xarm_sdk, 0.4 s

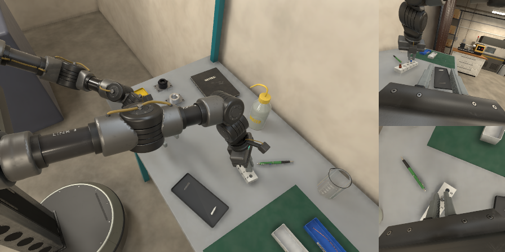R 741 -453 54, 25 -36 -90, -80 -60 2, 11. L 539 -256 135, 18 -98 0, -98 -18 0, 40. Camera 342 -683 822, 33 51 -80, 85 -53 1
right.set_servo_cartesian([741.0, -453.1, 53.9, 178.9, -25.8, -52.5])
right.set_gripper_position(88)
left.set_servo_cartesian([539.2, -255.7, 134.7, 64.2, -89.8, 36.1])
left.set_gripper_position(312)

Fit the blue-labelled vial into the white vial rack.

right.set_servo_cartesian([742.8, -452.9, 44.4, 178.3, -26.0, -52.3])
right.set_gripper_position(67)
left.set_servo_cartesian([539.5, -255.1, 134.6, 56.2, -89.8, 44.1])
